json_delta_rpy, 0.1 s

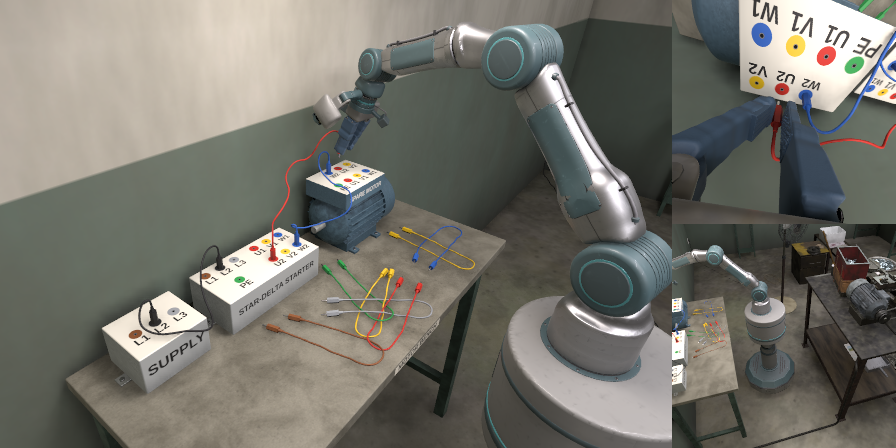R 760 74 267, 33 16 -93, -30 95 6, 12. Base. Camera -196 765 731, 70 -50 -52, -56 -83 4

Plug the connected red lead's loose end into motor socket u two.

{"arm": {"position": {"x": -0.2, "y": 0.5, "z": -4.3}, "grip": 0.00}}
